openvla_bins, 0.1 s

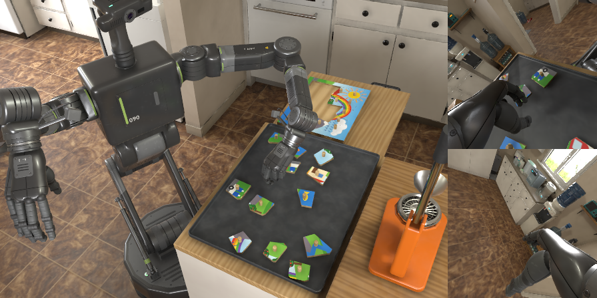R -347 126 851, 8 73 68, 14 67 -73, 96, tips 15 -12 123, 21 106 124, 4 106 125, -13 107 122, -28 104 102. L 168 91 1394, 8 72 69, 77 -48 41, 28, tips 15 -25 125, 24 -68 125, 6 -68 126, -10 -40 66, -22 -39 59. Base. Camera 1102, -8 -73 -68

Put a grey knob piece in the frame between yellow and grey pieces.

128 128 128 128 128 128 255 128 128 128 128 128 128 128 128 128 128 128 128 128 128 128 117 142 115 128 126 126 74 128 128 128 128 128 128 128 128 128 128 128 128 128 128 128 128 128 128
